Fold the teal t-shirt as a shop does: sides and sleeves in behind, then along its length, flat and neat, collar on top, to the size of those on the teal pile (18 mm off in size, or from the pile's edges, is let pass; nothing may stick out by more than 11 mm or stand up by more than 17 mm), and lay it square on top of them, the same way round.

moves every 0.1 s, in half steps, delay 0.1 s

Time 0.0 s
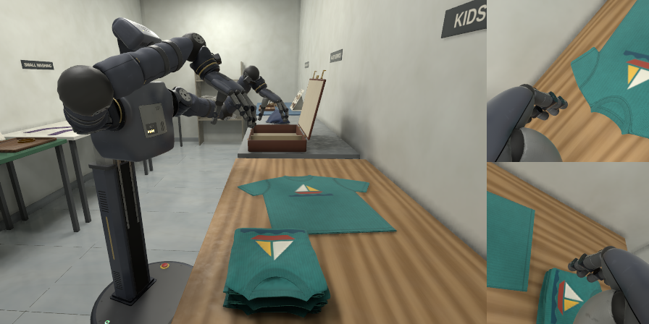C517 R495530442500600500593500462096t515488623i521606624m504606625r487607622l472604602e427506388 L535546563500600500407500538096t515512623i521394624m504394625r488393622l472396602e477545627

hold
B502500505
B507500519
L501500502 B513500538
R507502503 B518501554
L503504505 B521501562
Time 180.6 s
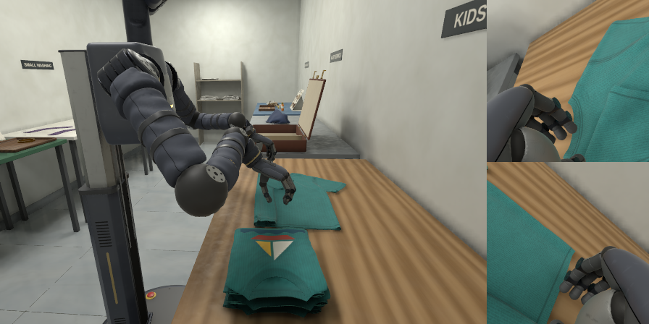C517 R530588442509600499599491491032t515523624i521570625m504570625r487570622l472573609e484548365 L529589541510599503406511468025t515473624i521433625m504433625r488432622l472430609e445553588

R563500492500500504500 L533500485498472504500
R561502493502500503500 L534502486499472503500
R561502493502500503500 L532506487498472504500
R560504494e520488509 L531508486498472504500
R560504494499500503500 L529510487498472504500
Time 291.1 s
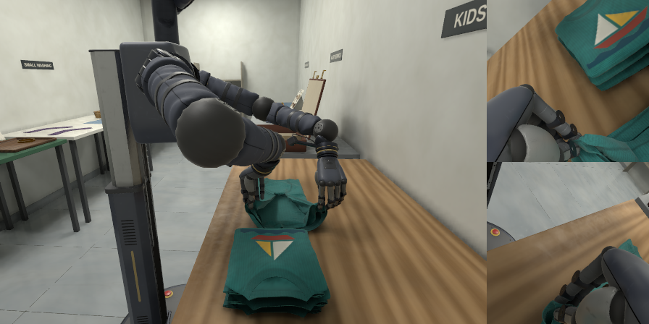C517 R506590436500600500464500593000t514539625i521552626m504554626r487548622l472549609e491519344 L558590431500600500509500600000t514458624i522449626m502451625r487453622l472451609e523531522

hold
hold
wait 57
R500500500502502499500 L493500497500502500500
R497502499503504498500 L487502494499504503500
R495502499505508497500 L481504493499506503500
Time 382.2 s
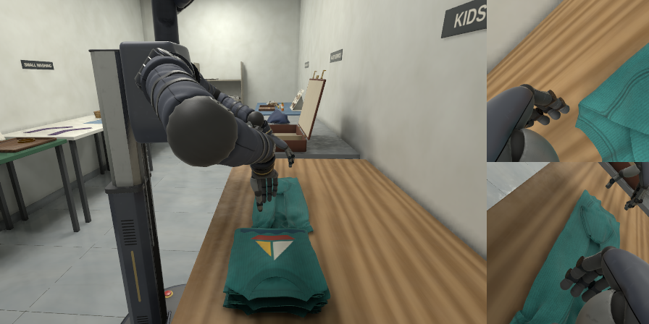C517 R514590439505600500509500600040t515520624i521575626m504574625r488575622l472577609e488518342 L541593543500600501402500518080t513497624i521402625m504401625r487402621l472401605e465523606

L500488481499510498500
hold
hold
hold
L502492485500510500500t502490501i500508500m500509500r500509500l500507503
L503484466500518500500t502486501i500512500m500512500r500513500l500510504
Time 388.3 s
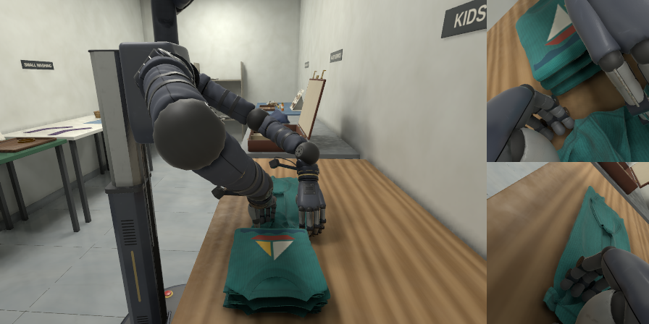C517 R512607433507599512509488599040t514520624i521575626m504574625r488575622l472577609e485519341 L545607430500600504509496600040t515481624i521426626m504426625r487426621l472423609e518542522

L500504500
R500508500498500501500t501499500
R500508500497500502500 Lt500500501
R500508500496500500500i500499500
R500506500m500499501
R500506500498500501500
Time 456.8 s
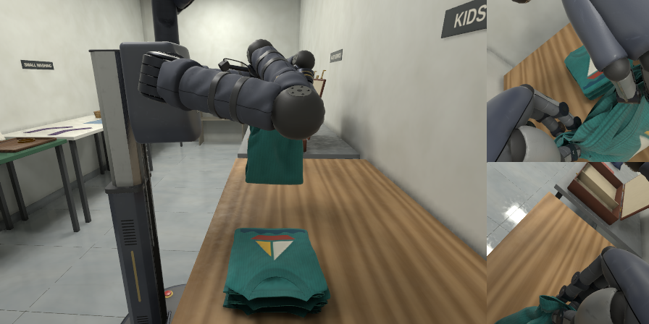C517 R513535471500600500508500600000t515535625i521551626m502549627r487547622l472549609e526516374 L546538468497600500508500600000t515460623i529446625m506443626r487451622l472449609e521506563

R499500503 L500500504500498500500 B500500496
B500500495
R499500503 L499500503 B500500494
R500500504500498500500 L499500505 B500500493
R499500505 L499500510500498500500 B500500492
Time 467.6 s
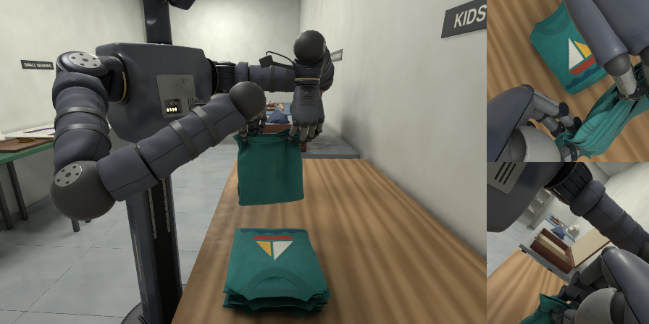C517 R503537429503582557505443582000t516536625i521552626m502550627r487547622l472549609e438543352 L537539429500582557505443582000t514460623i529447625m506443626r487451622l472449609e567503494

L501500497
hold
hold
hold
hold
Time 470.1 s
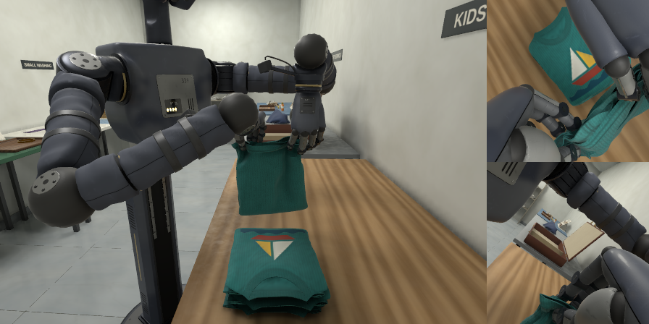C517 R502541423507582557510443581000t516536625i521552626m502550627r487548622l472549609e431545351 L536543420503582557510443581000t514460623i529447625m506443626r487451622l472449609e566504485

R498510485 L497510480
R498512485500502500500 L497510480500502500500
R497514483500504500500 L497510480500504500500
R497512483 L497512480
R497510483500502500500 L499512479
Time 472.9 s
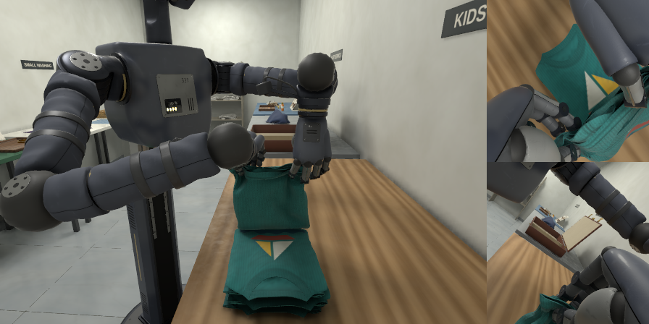C517 R501551405509582557512443581000t516536625i521552626m502550627r487547622l472549609e422545349 L534554400505582557512443581000t514460623i529447625m506443626r487451622l472449609e559508467

R499508482 L498506485502498499500
R499508479 L499508482
R498508478500498500500 L497508480
R497510476 L497510480
R497512476 L499512479500498500500
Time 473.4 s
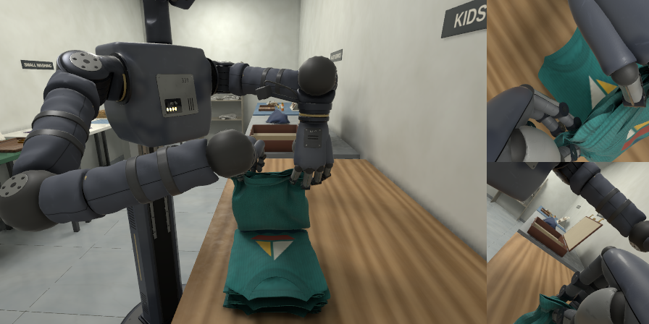C517 R500553399508582557510442581000t516536625i521552626m502550627r487547622l472549609e421545349 L533556395504582558511442581000t514460623i529447625m506443626r487451622l472449609e557509462

R498514473500498500500 L499512479
R498514473 L499512479497498499500
R499514475498498501500 L499514479
R499514475 L499514479500498500500
R498514478500498500500 L500514481
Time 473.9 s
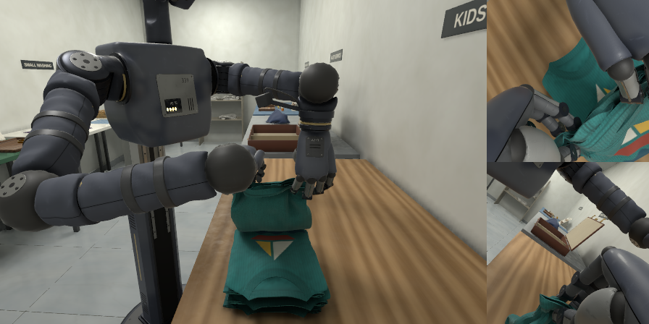C517 R500557392507582557510443581000t516536625i521552626m502550627r487548622l472549609e421545348 L533559390504582557510443582000t514460623i529447625m506443626r487451622l472449609e555510458

R498516478 L500514481500498500500
R498516478500498500500 L499514482
R499514479 L500514484
R499514482 L501514486
R498514485 L500512488500498500500
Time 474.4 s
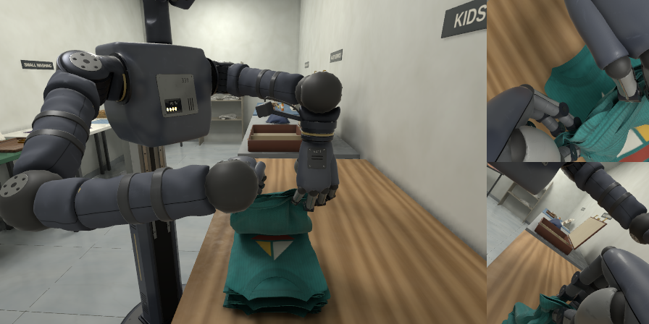C517 R499561386506582557508443581000t516536625i521552626m502550627r487548622l472549609e422545349 L533563384503582557509443581000t514460623i529447625m506443626r487451622l472449609e551512454

R500512488500498500500 L498510489
R501510490 L499508491
L501506495
R499502498
hold
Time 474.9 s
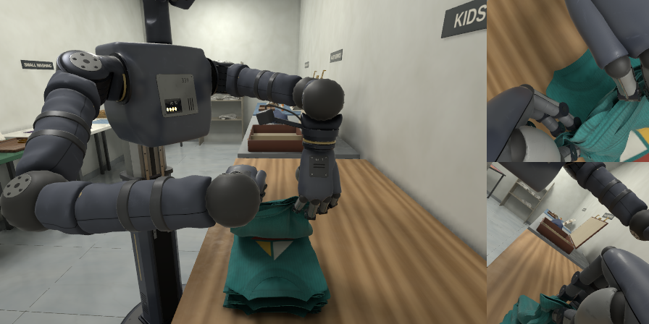C517 R500564383506582557508442581000t516536625i521552626m502550627r487548622l472549609e422545349 L533566382502582557508443582000t514460623i529447625m506443626r487451622l472449609e549513452

hold
hold
R500502496 L501502497
R499506491 L500506493
R499510487 L499510491
R498514485 L500512488
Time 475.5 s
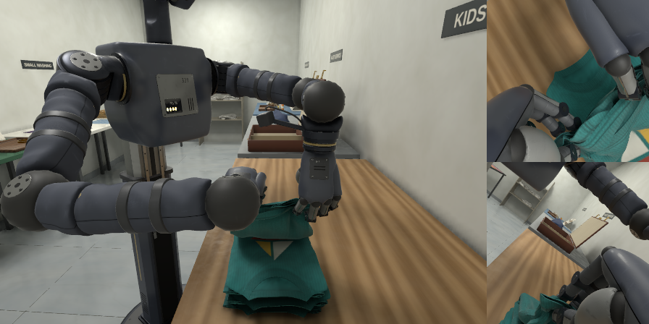C517 R499565382506582557507443581000t516536625i521552626m502550627r487548622l472549609e423545349 L533567380502582557508443582000t514460623i529447625m506443626r487451622l472449609e548513450

R500516484500498500500 L500514488500498500500
R500516484 L499516487
R500516484e505494497 L501516486
R499518482 L501518486
R497520480 L501518486
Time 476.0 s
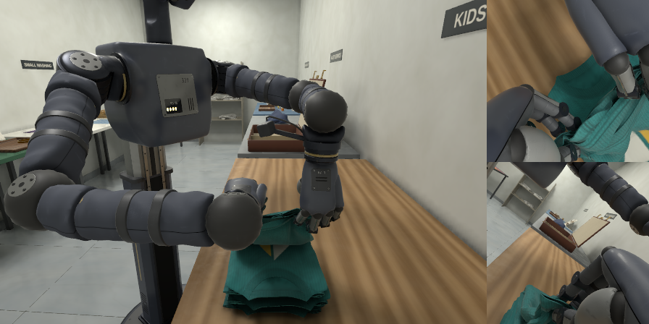C517 R499570377505582557507442581000t516536625i521552626m502550627r487548622l472549609e424545349 L533571377501582557507443582000t514460623i529447625m506443626r487451622l472449609e545515447

R497522480 L501518486500498500500
R500522481500498500500 L501518486
R501522483 L501520486
R500520484 L501520486
R500520484498500501500 L499520487
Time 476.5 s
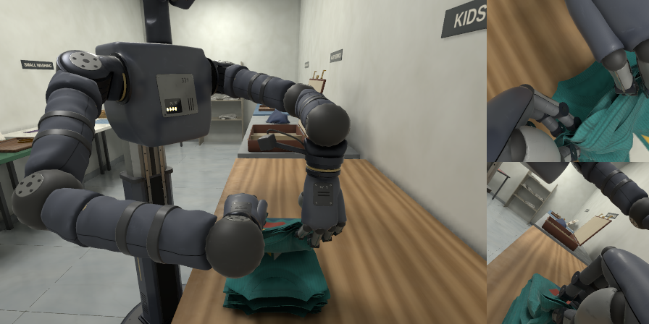C517 R499576372505582558506442581000t516536625i521552626m502550627r487548622l472549609e426545350 L533576373501582557506443582000t514460623i529447625m506443626r487451622l472449609e541517443

R500520484498498501500 L500518488500498500500
R498520485 L501518490
R499518487 L501516490
R500516488 L499514491
R501514490 L500512493
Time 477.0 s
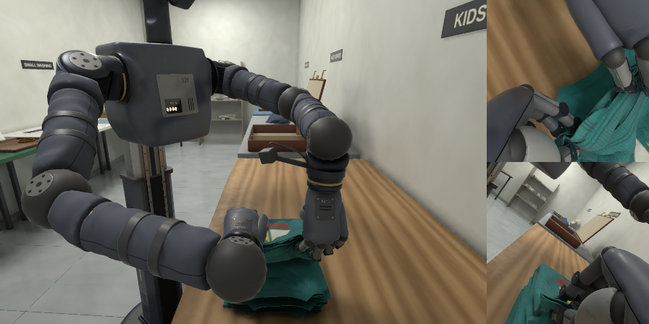C517 R499581368504582557505443582000t516536625i521552626m502550627r487548622l472549609e429546351 L533581370500582557505443582000t514460623i529447625m506443626r487451622l472449609e537519440

R500512493 L501510495
L501506497
R499502498
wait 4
R498502501 L500502500
R498506501 L500504500
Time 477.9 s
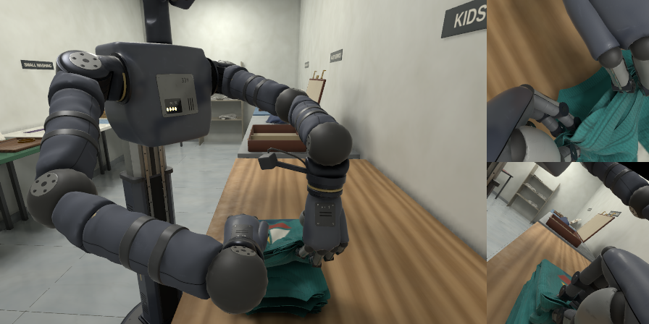C517 R499582367504582557505443582000t516536625i521552626m502550627r487548622l472549609e430546351 L533583369500582557505443582000t514460623i529447625m506443626r487451622l472449609e536520439

R500508500 L500506500
R501508502 L501506502
R499510503 L501506502
R499510503 L501506502
R499510503 L501508502
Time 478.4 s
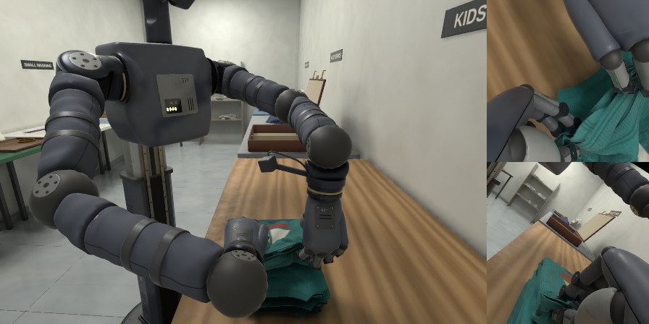C517 R499584368504582557505443582000t516536625i521552626m502550627r487548622l472549609e431546352 L533584369500582557505443582000t514460623i529447625m506443626r487451622l472449609e535520439

R500510504 L501508502
R500510507 L501508502
R500508507 L501508502
R500508507 L499506503
R499508510 L499506503
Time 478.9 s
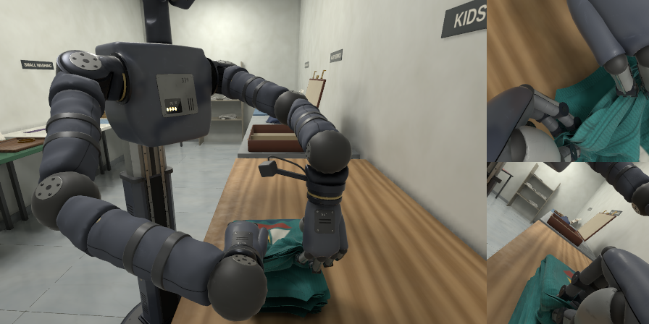C517 R499587369504582557505443582000t516536625i521552626m502550627r487548622l472549609e431547352 L533586369500582557505443582000t514460623i529447625m506443626r487451622l472449609e535522439

R500506512 L500506504
R502504511 L500506504
R501504509 L500506504
R501504509
L501502502
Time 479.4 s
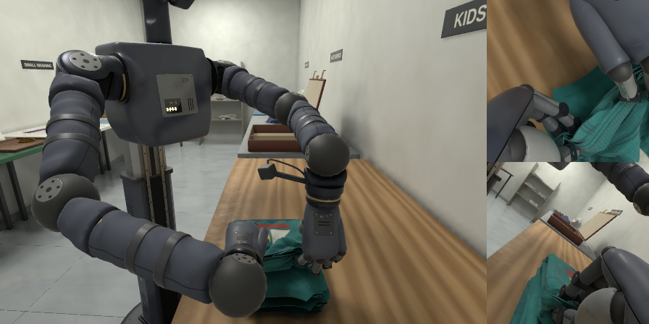C517 R499588371504582557505443582000t516536625i521553626m502550627r487548622l472549609e430548353 L533588370500582557505443582000t514460623i529447625m506443626r487451622l472449609e536523440

hold
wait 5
R499496503 L501494502
R499488503 L502486503e509488504
R499482503 L500482504e512484504
R500478504e494490490 L500480504
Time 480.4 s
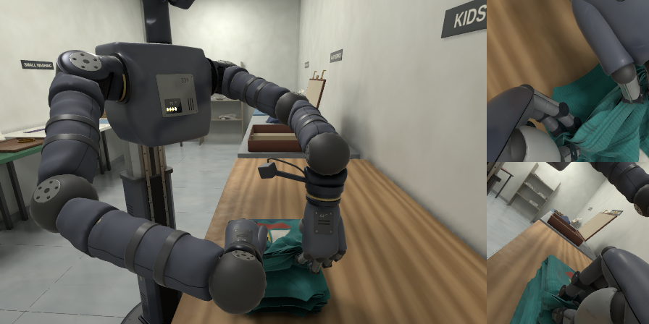C517 R499587372504582557505443582000t516537625i521553626m502550627r487548622l472549609e429548353 L533587370500582557506443582000t514460623i529447625m506443626r487451622l472449609e536522441

R500476504 L500478504
R499474505 L499476505
R499474505 L500476507500502500500
R498472508500502500500 L501474509
R500472512 L500474512
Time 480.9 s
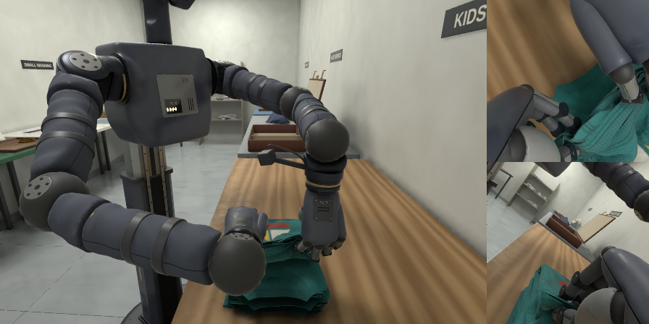C517 R499580373504582557505443582000t516537625i521553626m502550627r487548622l472549609e427547351 L533581372501582557506443582000t514460623i529447625m506443626r487451622l472449609e539519442

R499472514 L499474514
R499470517500502500500 L501474518500502500500
R501470521 L501474521
R500470523502502499500 L500474523
R501470525 L500472523500502500500
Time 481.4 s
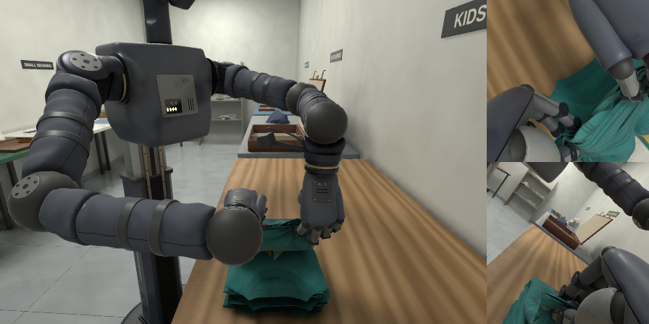C517 R499572378505582557506443582000t516537625i521553626m502550627r487548622l472549609e424546350 L533573376502582557507443582000t514460623i529447625m506443626r487451622l472449609e546516448

R501470525501502502500 L502472522
R501470525 L500474523501502502500
R499470526500502500500 L500474523
R500472528 L501472525502502499500
R500472531500502500500e492494495 L502472527502502499500
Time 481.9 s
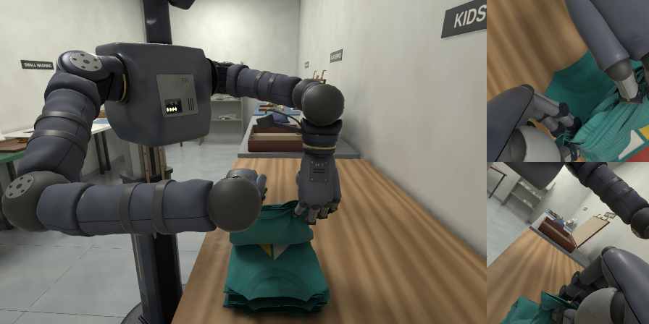C517 R499564385505582557508443582000t516537625i521553626m502550627r487548622l472549609e422546349 L533566382502582557508443582000t514460623i529447625m506443626r487451622l472449609e550513453

R500472531500504500500e492494495 L500474528500502500500
R501472532e495496496 L500474528
R501474532502502499500 L502474529501502502500
R501474532 L500476528
R503476531 L500476528500502500500
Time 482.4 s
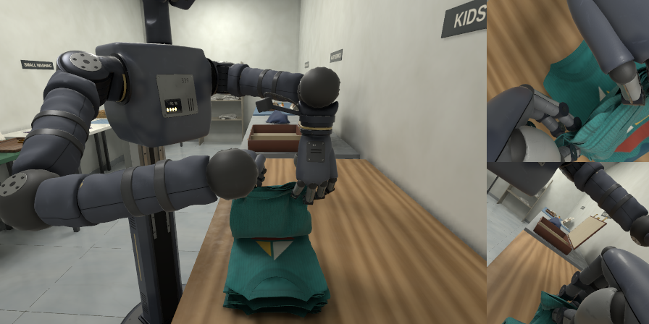C517 R500557393507582557509443582000t516537625i521553626m502550627r487548622l472549609e421545348 L533559390503582557509443582000t514460623i529447625m506443626r487451622l472449609e555511459

R503476531500502500500 L502478529
R501478532 L502478529500502500500e515486524
R501478532500502500500 L502478527501502502500e512484521
R501480532500502500500 L502480527
R503480531 L500482528502502499500
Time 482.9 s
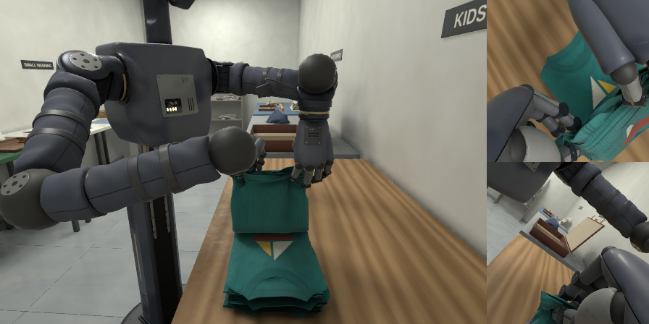C517 R500551401507582557510443582000t516537625i521553626m502550627r487548622l472549609e423544348 L534553397504582557511443582000t514460623i529447625m506443626r487451622l472449609e559507466

R502482529500502500500 L502482527502502499500
R502482529 L502482527
R502484529502502499500 L501484525501502502500
R502486527 L501484525
R499488526500502500500 L501486525500502500500
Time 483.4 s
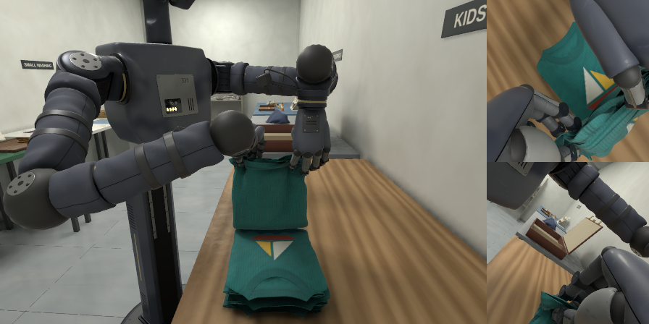C517 R501546409508582557511443581000t516537625i521553626m502550627r487547622l472549609e425545349 L534549404505582557512443581000t514460623i529447625m506443626r487451622l472449609e561506471

R501488525 L502488522
R501488525500502500500 L501490521500502500500
R502490522 L501490518
R501492521 L501490518
R500494516500502500500 L500492516500502500500
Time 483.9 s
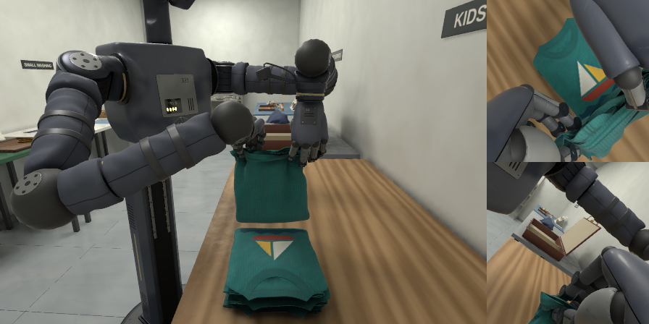C517 R501543416509582556512443581000t516537625i521553626m502550627r487547622l472549609e427545349 L535546410506582557513443581000t514460623i529447625m506443626r487451622l472449609e563505476

R501494513 L501494513
R501496509 L500496507
L499498503
L500500500503500501500
hold
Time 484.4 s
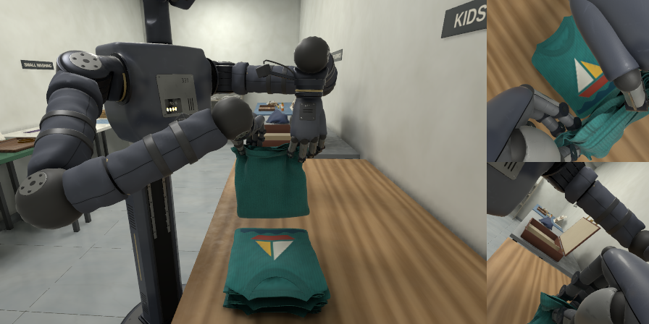C517 R502542418509582556513443581000t516537625i521553626m502550627r487547622l472549609e427545350 L535545412506582557513443581000t514460623i529447625m506443626r487451622l472449609e564505477

hold
hold
hold
hold
hold
